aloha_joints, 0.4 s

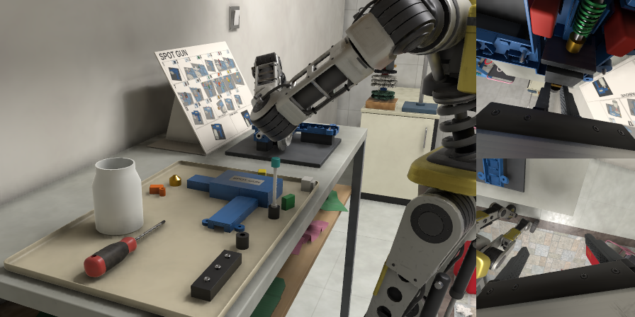R joints 108 78 -94 126 101 -98 4, 330 -309 221, 0 0 -100, 71 -71 0, 110. L joints 46 15 -51 87 60 -64 158, 508 -59 86, 24 -66 -71, 94 34 0, 19. Torso joints 467. Base. Camera -328 1050 391, 64 -70 -31, -74 -68 1
[0.801, 0.266, -0.890, 1.527, 1.050, -1.120, 2.764, 0.17, 1.877, 1.364, -1.643, 2.201, 1.756, -1.718, 0.065, 1.00, 0.467, 0.000, 0.000, 0.000]

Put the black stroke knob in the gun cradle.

[0.795, 0.266, -0.892, 1.524, 1.047, -1.113, 2.760, 0.12, 1.877, 1.364, -1.643, 2.201, 1.755, -1.718, 0.065, 1.00, 0.467, 0.000, 0.000, 0.000]
